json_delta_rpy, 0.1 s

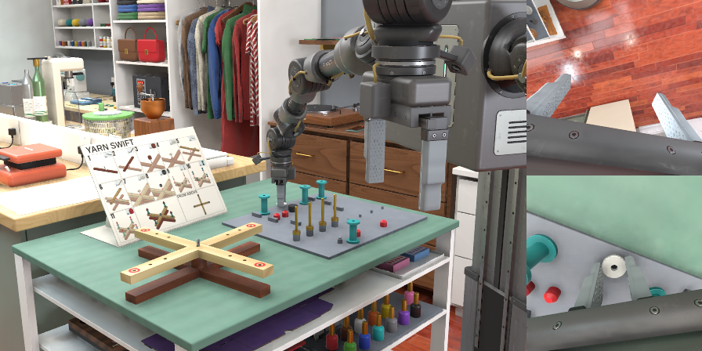R 110 -852 28, 0 0 -100, -46 -89 0, 29. L 401 409 421, 0 0 -100, 0 100 0, 110. Base. Camera 744 1009 600, -29 -93 -24, -95 30 -1

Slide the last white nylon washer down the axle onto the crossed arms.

{"right": {"position": {"x": 1.8, "y": 1.9, "z": 12.9}, "rotation": {"roll": -0.2, "pitch": -0.1, "yaw": 0.0}, "grip": 0.00}}
